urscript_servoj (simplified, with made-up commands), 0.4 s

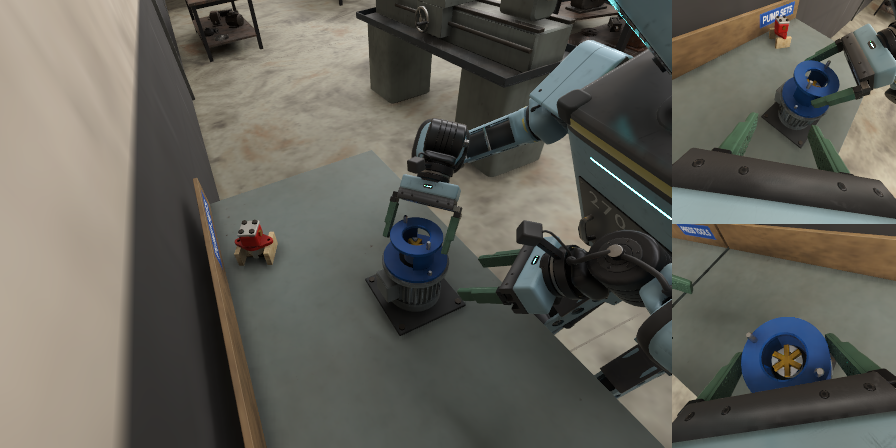R joints 69 35 -32 132 -121 87 15, 472 -103 187, 46 56 -69, 77 -64 0, 110. L joints 141 45 -107 141 56 -46 -114, 421 43 229, 50 -59 -64, -76 -65 0, 70. Torso joints 411. Base. Camera 660 361 715, -5 -72 -69, -98 18 -11
right: servoj([1.1974, 0.6125, -0.5509, 2.2997, -2.1067, 1.5229, 0.2566])
right: rq_move(0)
left: servoj([2.4623, 0.7845, -1.8642, 2.4576, 0.9816, -0.8047, -1.9866])
left: rq_move(92)
set_torso([0.411])
set_base([0.000, 0.000, 0.0000])

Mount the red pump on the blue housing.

right: servoj([1.1993, 0.6270, -0.5348, 2.3165, -2.0858, 1.5318, 0.2634])
left: servoj([2.4905, 0.7773, -1.8444, 2.4613, 1.0133, -0.8363, -1.9591])
set_base([0.000, 0.000, 0.0001])
